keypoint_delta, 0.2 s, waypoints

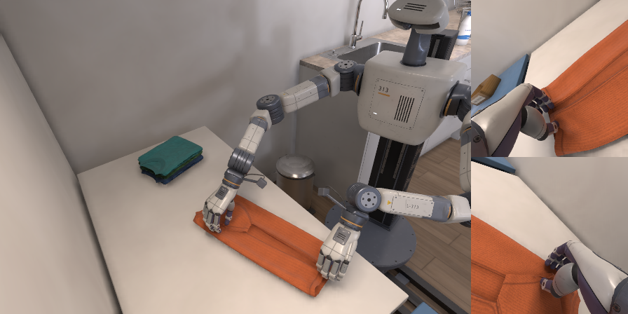R -101 754 646, -9 99 -9, -66 -13 -74, 27, tips 15 26 124, 21 67 125, 4 68 125, -13 68 122, -28 70 109. L 202 762 487, -6 100 -6, 67 9 74, 27, tips 15 -26 124, 21 -68 126, 4 -67 125, -13 -68 122, -28 -70 109. Base. Camera 1567, -5 59 80, 100 8 0

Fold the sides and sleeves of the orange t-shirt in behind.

R499500498492503492483492481t500495500i500505500m500505500r500505500l500505500 L503501502486503485476488474t500505500i500495500m500495500r500495500l501495500
